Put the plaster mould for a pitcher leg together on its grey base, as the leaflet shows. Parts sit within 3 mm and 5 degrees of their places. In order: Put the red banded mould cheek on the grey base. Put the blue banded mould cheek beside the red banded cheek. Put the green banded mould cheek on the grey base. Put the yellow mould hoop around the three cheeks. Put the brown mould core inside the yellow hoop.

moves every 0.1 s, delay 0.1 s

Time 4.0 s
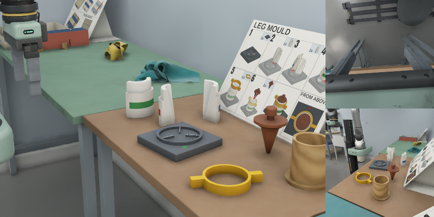C519 R434566477500600500452500587110e379484546

hold
R503501504500499500500
R507503510500498500492
R514505522500495500500
R522508534500492500493
R528510544500490500500
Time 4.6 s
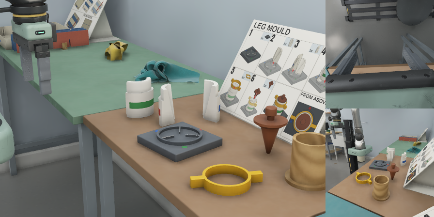C519 R440568487500600500445500584095e379484548

R532512548500488500493
R533512550500488500500
R533512550500488500492
R532512550500488500500
R532512550501488500493
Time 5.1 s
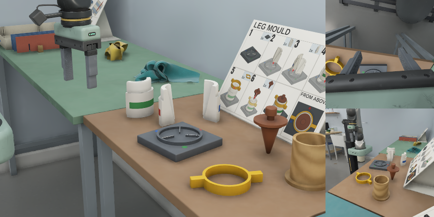C519 R457575514499600499428500569080e382484552

R533512550501489499500
R533512550500489499493
R533513551500488500500
R533512551501488500493
R533512550501488500500
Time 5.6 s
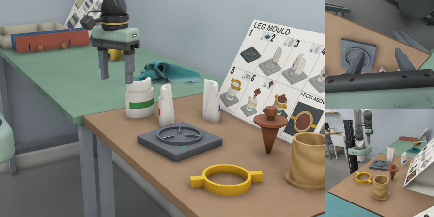C519 R473581539499600500415500553059e390486552

R533512550500488499493e530510498
R533513550500488499500
R532512549500488499494
R531511549500489500500
R530511546501490500500
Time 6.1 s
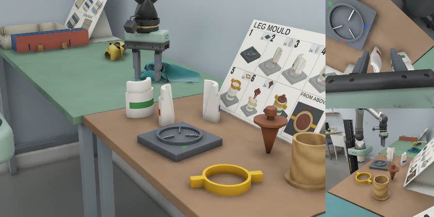C519 R493588570500600499405500531046e412494553

R524509535501491499500
R515506523500494499500
R507502512
R503501505500499500497
R501500500501500500497
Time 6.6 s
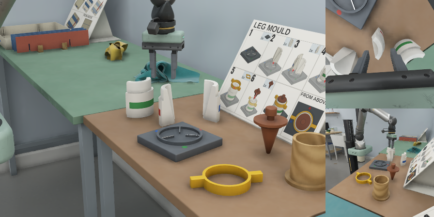C519 R500591581500600500402500522043e420499556

hold
R500500499500500500500
hold
hold
R500501500
R500508501
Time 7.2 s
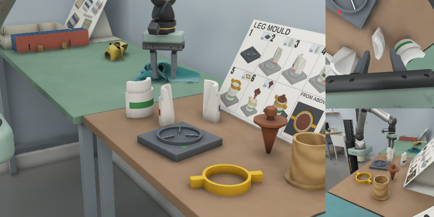C519 R500591581500600500402500522043e420499556

R500515502
R501522502
R500525501
R500521500
R500514500
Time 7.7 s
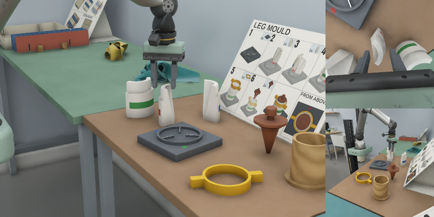C519 R501600582500600500402500522043e424501556

R500508500
hold
hold
R500499500500500499460
R500500500500500500460
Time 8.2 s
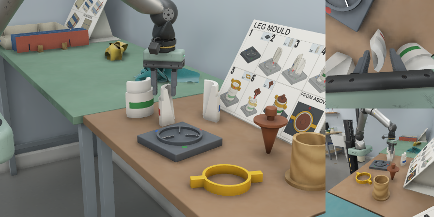C519 R501604582500600500402500522043e425502556

R500500500500500500468
R500500500
hold
hold
R500493500
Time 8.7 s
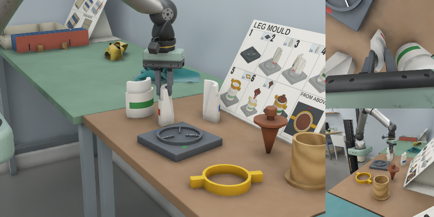C519 R501604582500600500402500522020e425502556

R501485498500503500500
R503480493500512500500
R506480488500522500500
R509485484500530500500
R509491481500536500500
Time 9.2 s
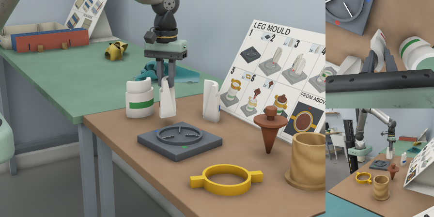C519 R503595577500600500413500550020e422500557

R510496479500538500500
R510497479499538500500
R510496480499538500500
R510496480500538499500
R510496479500538499500
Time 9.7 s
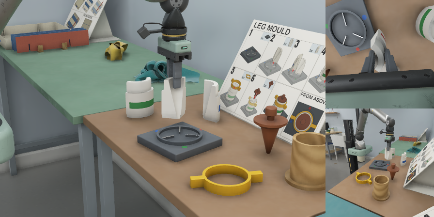C519 R508593567500600499462501593020e424501558

R510497479500538500500
R510497479499538500500
R510496479499538500500e508506498
R509496480500538500500
R509497480500538500500
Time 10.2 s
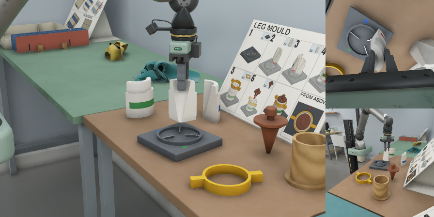C519 R514592554499600499541501591020e428505558

R509498482500534500500
R508501485500529500500
R505506489500520500500
R502509494499510500500
R501507498499504500500
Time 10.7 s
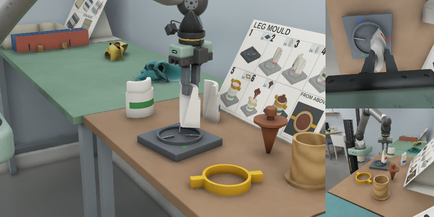C519 R517593547499600499577502564020e432508558

R500502500500501500500
hold
hold
R499501499500501500500
R498504498500502500500
R498504498
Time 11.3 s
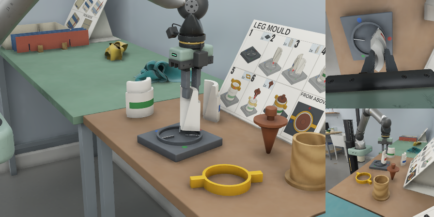C519 R517595547499600499579502562020e433509558

R500503499
R501501501
R502500502
R501501501
R500503500
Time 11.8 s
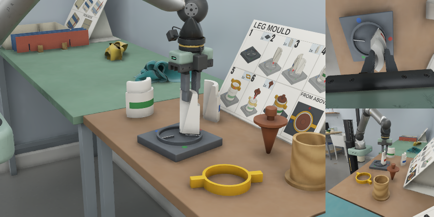C519 R517596547499600499579502561020e433509558

R499505500
R499505499
hold
hold
hold
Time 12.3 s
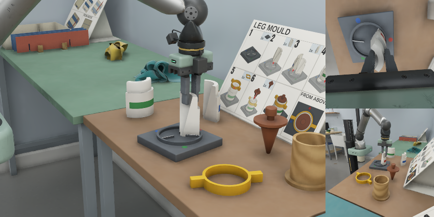C519 R517598547499600499579502561020e433509558

R500500500500500500524
hold
hold
hold
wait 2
R500494500
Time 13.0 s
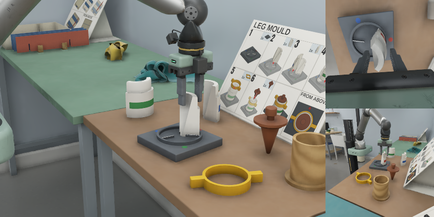C519 R517598547499600499579502561044e433509558

R500485501
R501475503500501500500
R503471507500502500500
R509480520500504500500
R515493534500507500500
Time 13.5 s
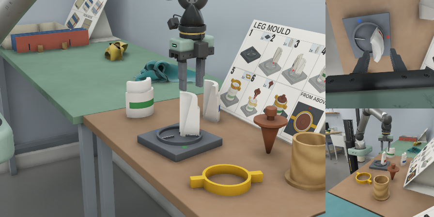C519 R519587551499600499581501559044e432508560

R520503544500509500500
R522505548500511499500
R523507550501511499500
R523507550501511499500
R521507546500510500500
